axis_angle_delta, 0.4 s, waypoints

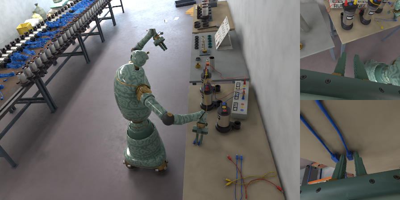R 394 -590 18, -36 -45 -82, 78 -62 0, 20. L 450 338 388, 37 -59 -72, -84 -54 1, 19. Base. Camera -34 -1740 1428, 9 79 -61, 96 -23 -17

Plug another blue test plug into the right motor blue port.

right position: -0.1 -0.1 -0.5; rotation: -0.06 -0.74 0.66 0.1
left position: 0.0 0.0 0.0
base: 0.0 0.0 0.0
